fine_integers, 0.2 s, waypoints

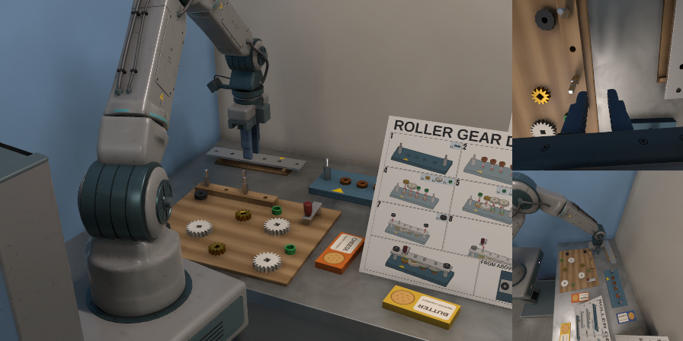R 588 169 114, 0 0 -100, 99 17 0, 24. Base. Camera -538 -693 765, 72 54 -44, 58 -81 -5
58769,16929,11450,20252,23985,-40,2383,0,0,0

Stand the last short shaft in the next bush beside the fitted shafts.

56206,21405,11396,20355,23892,-52,2383,-1,2,-2
